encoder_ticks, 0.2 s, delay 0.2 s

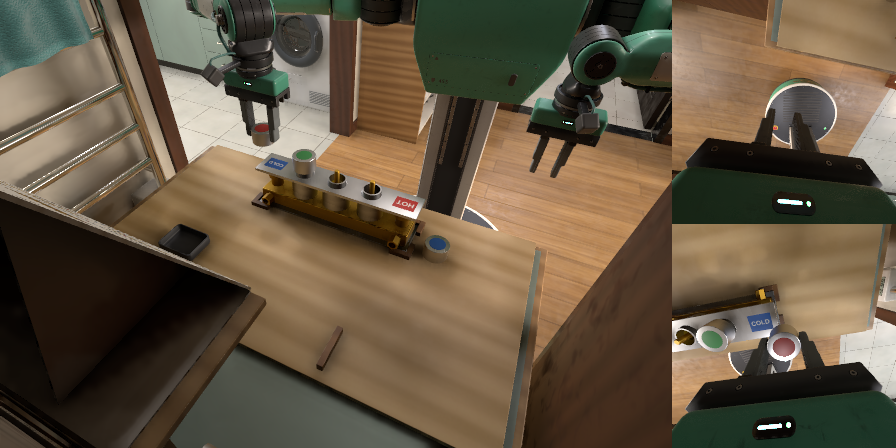R joints 88 78 -80 122 93 -96 54, 457 -398 145, 1 0 -100, -17 -98 0, 44. L joints 99 43 -96 136 -86 86 -97, 380 140 118, 0 0 -100, -16 -99 0, 26. Torso joints 549. Camera 1076 -76 560, -69 -19 -70, -27 96 1
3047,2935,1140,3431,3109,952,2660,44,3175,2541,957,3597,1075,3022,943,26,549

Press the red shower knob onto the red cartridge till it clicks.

3101,2749,1131,3412,3143,925,2832,33,3179,2541,961,3597,1081,3024,943,26,545
